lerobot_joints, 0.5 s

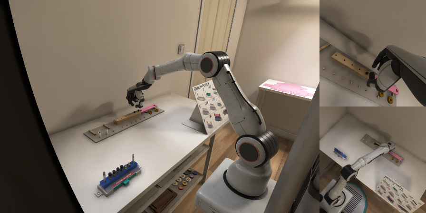R joints 11 38 76 4 35 -29, 824 -97 879, 0 0 -100, 100 1 0, 7, tips 24 46 155, 25 88 157, 9 61 105, -14 57 94, -30 55 85. Torso joints 423. Base. Camera -19 693 1406, 57 -71 -41, -76 -65 7
{"j1.pos": 10.7, "j2.pos": 37.9, "j3.pos": 75.7, "j4.pos": 4.1, "j5.pos": 35.3, "j6.pos": -29.3, "grip.pos": 5, "thumb_x.pos": 24.0, "thumb_y.pos": 45.9, "thumb_z.pos": 155.2, "index_x.pos": 25.2, "index_y.pos": 87.6, "index_z.pos": 157.1, "middle_x.pos": 9.2, "middle_y.pos": 61.5, "middle_z.pos": 105.5, "ring_x.pos": -14.1, "ring_y.pos": 57.0, "ring_z.pos": 94.0, "little_x.pos": -30.1, "little_y.pos": 55.3, "little_z.pos": 84.7, "t1.pos": 423.0, "forward.pos": 0.0, "left.pos": 0.0, "turn_left.pos": 0.0}

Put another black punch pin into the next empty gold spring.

{"j1.pos": 10.5, "j2.pos": 37.7, "j3.pos": 76.0, "j4.pos": 4.0, "j5.pos": 35.1, "j6.pos": -29.0, "grip.pos": 6, "thumb_x.pos": 24.1, "thumb_y.pos": 45.2, "thumb_z.pos": 155.2, "index_x.pos": 25.2, "index_y.pos": 87.5, "index_z.pos": 157.0, "middle_x.pos": 9.2, "middle_y.pos": 61.6, "middle_z.pos": 105.7, "ring_x.pos": -14.2, "ring_y.pos": 57.0, "ring_z.pos": 93.9, "little_x.pos": -30.4, "little_y.pos": 55.1, "little_z.pos": 85.1, "t1.pos": 423.0, "forward.pos": 0.0, "left.pos": -0.1, "turn_left.pos": 0.0}
